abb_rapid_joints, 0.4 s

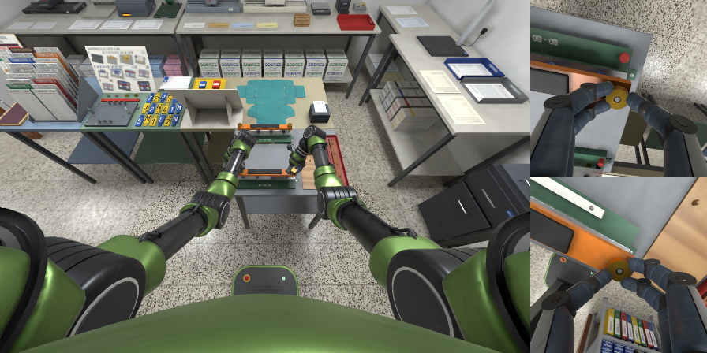R joints -1 34 50 34 -105 59, 622 -149 121, 1 0 -100, 56 -83 1, 13, tips 0 -16 144, 12 18 146, -12 9 144. L joints -14 31 55 -37 -99 -71, 624 158 121, 0 0 -100, -12 99 0, 15, tips 0 17 144, 12 -15 145, -12 -16 145. Torso joints 832. Base. Camera 104 0 961, 50 0 -87, 1 -100 0
T_ROB_R: MoveAbsJ [-1.5,33.6,50.0,33.7,-104.6,59.5], vmax, fine, tool0;
T_ROB_R: g_MoveTo 12.7;
T_ROB_R: Set_thumb [0.0,-16.2,144.1];
T_ROB_R: Set_index [11.5,18.4,146.3];
T_ROB_R: Set_middle [-11.5,8.8,143.9];
T_ROB_L: MoveAbsJ [-13.5,30.9,54.5,-37.5,-99.1,-71.1], vmax, fine, tool0;
T_ROB_L: g_MoveTo 15.2;
T_ROB_L: Set_thumb [0.0,17.2,143.7];
T_ROB_L: Set_index [11.5,-14.5,145.5];
T_ROB_L: Set_middle [-11.5,-15.8,145.3];
Set_torso [832.5];
Set_base [0.0,0.0,0.0];

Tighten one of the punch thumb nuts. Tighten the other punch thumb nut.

T_ROB_R: MoveAbsJ [-1.4,33.7,50.2,34.1,-104.1,60.1], vmax, fine, tool0;
T_ROB_R: g_MoveTo 0.6;
T_ROB_R: Set_thumb [0.0,14.4,127.1];
T_ROB_R: Set_index [11.5,-12.5,130.3];
T_ROB_R: Set_middle [-11.5,-4.2,137.8];
T_ROB_L: MoveAbsJ [-14.2,26.5,61.7,-39.9,-91.3,-85.5], vmax, fine, tool0;
T_ROB_L: g_MoveTo 0.5;
T_ROB_L: Set_thumb [0.0,-12.1,128.5];
T_ROB_L: Set_index [11.5,10.3,132.6];
T_ROB_L: Set_middle [-11.5,9.0,133.3];
Set_base [0.1,0.0,0.0];
